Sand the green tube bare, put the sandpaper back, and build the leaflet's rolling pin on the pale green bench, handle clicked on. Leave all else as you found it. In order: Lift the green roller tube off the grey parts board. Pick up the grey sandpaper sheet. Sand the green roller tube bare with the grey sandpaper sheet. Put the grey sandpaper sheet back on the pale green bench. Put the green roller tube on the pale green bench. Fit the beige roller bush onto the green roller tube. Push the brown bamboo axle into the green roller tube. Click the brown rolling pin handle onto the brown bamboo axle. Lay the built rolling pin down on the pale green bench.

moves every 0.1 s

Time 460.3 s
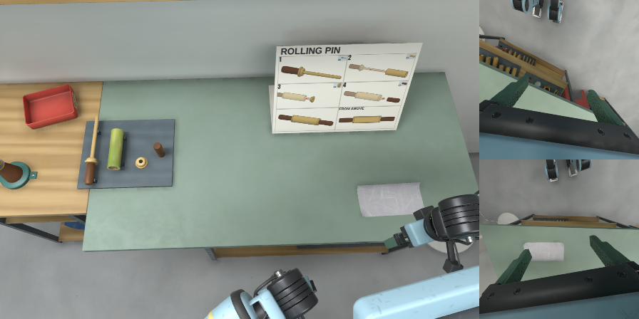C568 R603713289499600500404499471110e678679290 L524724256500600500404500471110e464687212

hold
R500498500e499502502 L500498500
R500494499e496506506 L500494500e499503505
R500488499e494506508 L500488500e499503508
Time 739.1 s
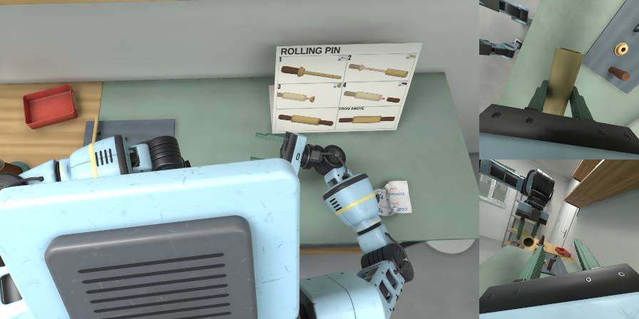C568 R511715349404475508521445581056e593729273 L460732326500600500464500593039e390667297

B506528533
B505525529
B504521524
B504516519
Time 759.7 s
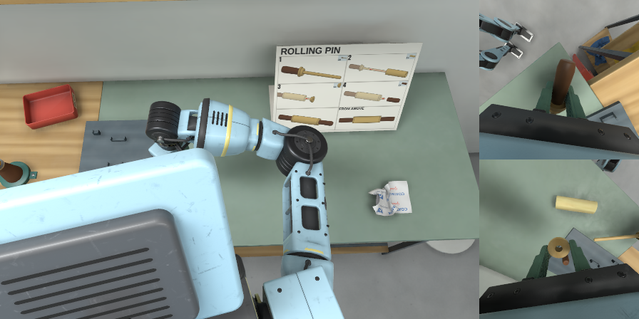C568 R460724344500600500434500425038e535682330 L394764301500600501435499576023e338681257

L508509469499517500500e495502492
L506511474499513500500e497502495
L504511485500508500500
L502510493500504500500
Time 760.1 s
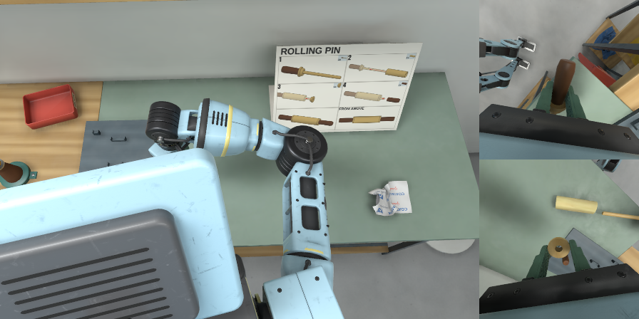C568 R460724344500600500434500425038e535682330 L397768290500600500452500588023e337683254

L501506497
hold
hold
hold
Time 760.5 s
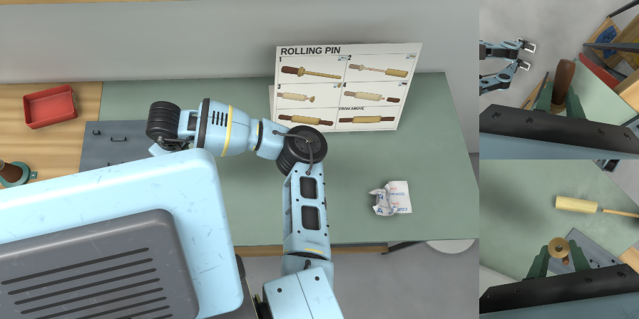C568 R460724344500600500434500425038e535682330 L397769289500600500453500588023e337683254

L506500502
L515500504
L528500510500499500500
L538499516
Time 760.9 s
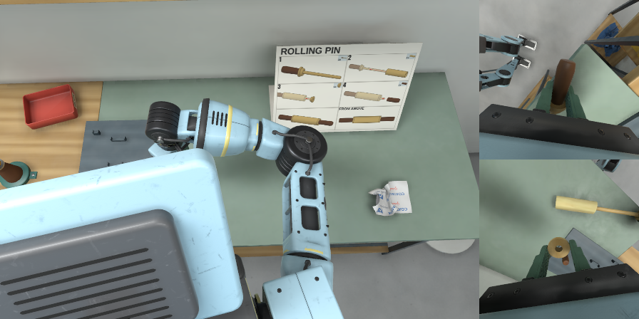C568 R460724344500600500434500425038e535682330 L403770292500600500452500588023e341685259

L545499521
L546499524e537507537
L547499524e539505535
L544499522e538505529
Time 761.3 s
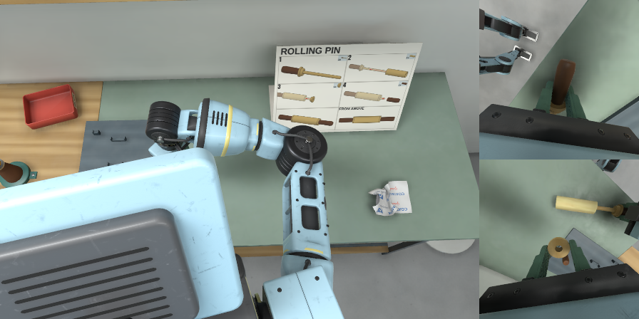C568 R460725344500600500434500425038e535682330 L425769303500600500452500588023e356689275

L534500517
L523500512
L511500506
hold
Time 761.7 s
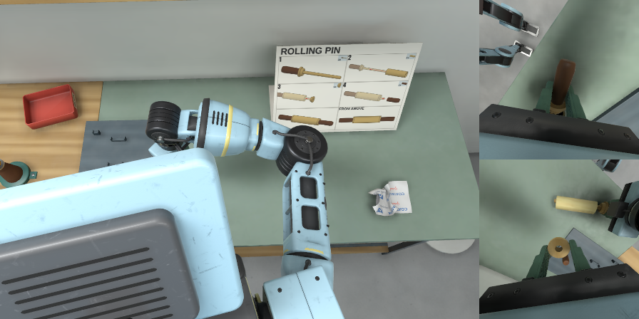C568 R460724344500600500434500425038e535682330 L434769307500600500452500588023e366691282

hold
L500500500
hold
L503501503
L506501506
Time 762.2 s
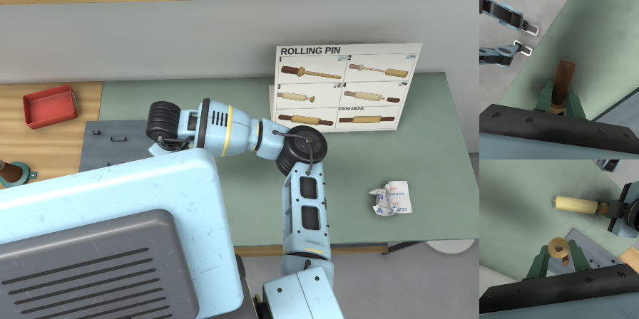C568 R460724344500600500434500425038e535682330 L434770308500600500452500588023e366691282

L509502507
L511502507
L512502506
L512502506
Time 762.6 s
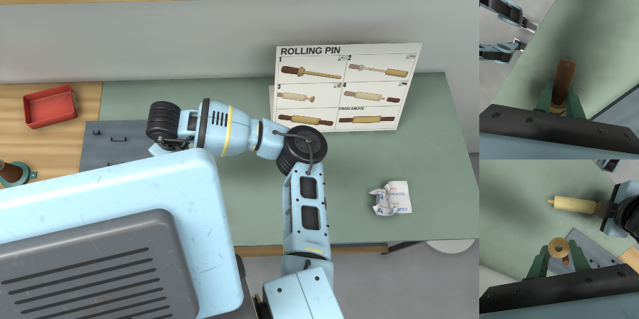C568 R460724344500600500434500425038e535682330 L439771311500600500452500588023e371692284

L512501506
L512500506
L510499506
L508498505
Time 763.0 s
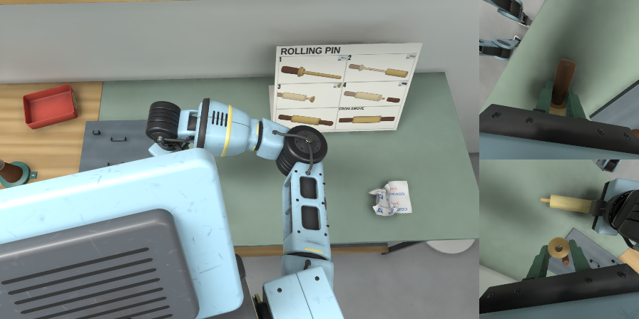C568 R460724344500600500434500425038e535682330 L443771314500600500452500588023e376693286

L504498503
hold
hold
R499497498 L500498500502499498500
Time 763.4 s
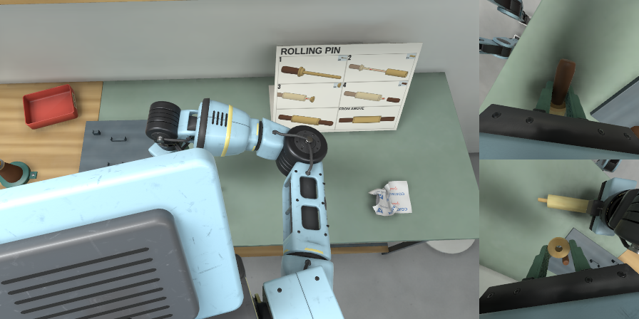C568 R460724344500600500434500425038e535682330 L445770314500600500452500588023e377693287

R497494496500501500500 L500497501505498496500
R494488492e496488502 L500495503508496493500
R492484489500502500500e495481503 L500492504510495490500e480498491
R491479486500503500500e493481503 L500490504512494489500
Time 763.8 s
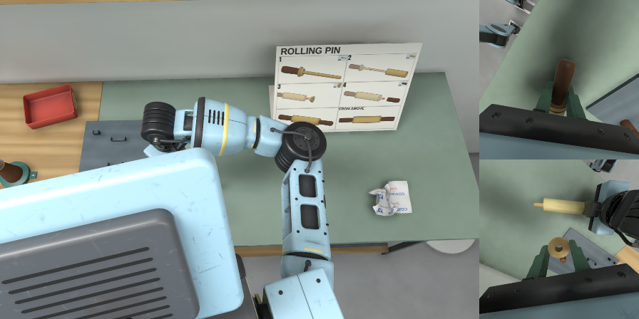C568 R458720341500600500433500426038e533677331 L445768316509599511447495585023e371693284

R490476484e491479502 L500491504513494489500
R489474483500502500500e490475502 L500491504513494489500
R488474483500503500500e489476501 L500489505513494489500
R489476483499503500500e489474500 L500490504512494489500
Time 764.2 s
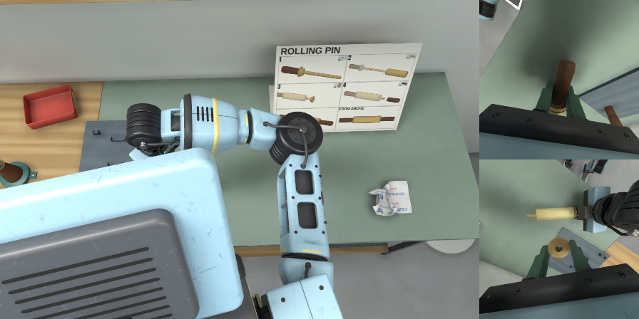C568 R454710334500600501430500428038e529668332 L445765317521593529440489579023e362695277

R488474483500503500500e489473498 L500489505513494489500
R487475484500503500500e486479498 L500490504513494489500
R486478485500503500500 L499489504513494489500
R483483488499503500500 L499489503512494489500
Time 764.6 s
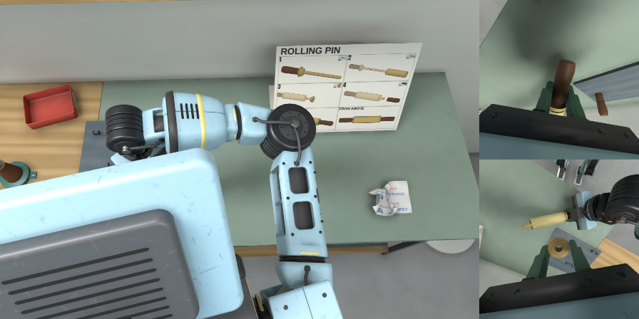C568 R448699326500600500427500432038e523658331 L445760319533580551429485569023e355701269

R479485491500503500500e479483495 L499488504513494489500
R474491495500503500500e477480494 L499489504513494489500
R472495498e474486493 L498488504513494489500
R476496500500502500500 L498489503513494489500
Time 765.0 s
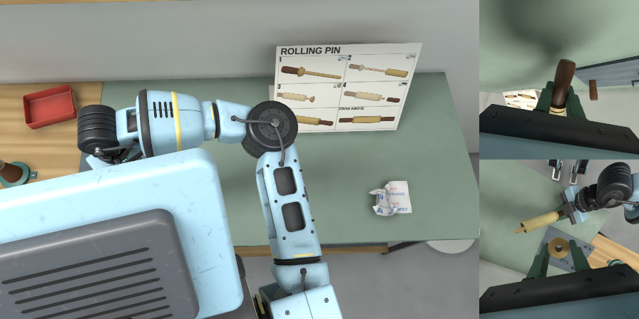C568 R437694324500600499424500435038e513652329 L444755321539563567421485560023e351709259

R481490502501503501500 L498486504514494489500
R491487502500503501500 L498489503513494489500
R499481502500503500500 L498487504513494489500
R506479502 L498487504513493489500e504521476
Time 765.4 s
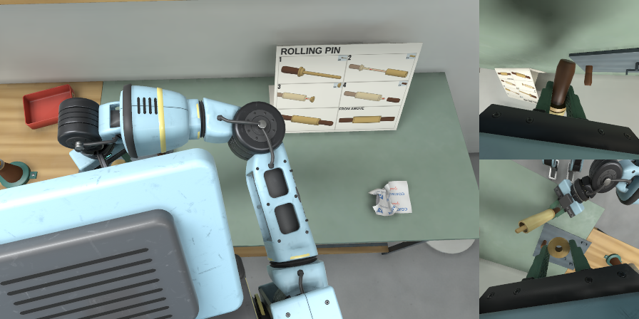C568 R433688324500600500421500438038e508648327 L443749322541541581414488550023e351718247

R508481502500502500500e507484498 L497488503513493489500e506521477
R508485502500502500500e508482497 L497488502513494489500
R505490502e506486497 L497487502513494489500
R503495501 L497487502513494489500
